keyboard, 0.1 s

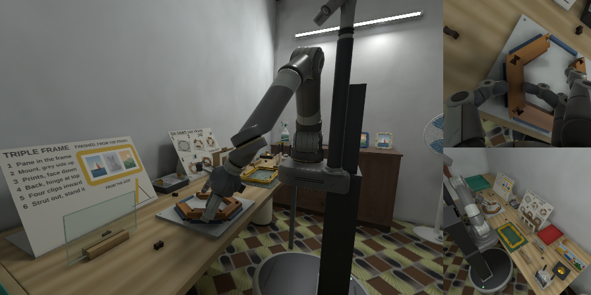R -49 315 645, -45 86 23, 12 -20 97, 26, tips 0 -28 158, 30 101 173, 0 21 161, -30 101 173. Base. Camera 361, 0 16 99, 100 0 0

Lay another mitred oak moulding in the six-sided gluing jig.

> f2 w1 x15
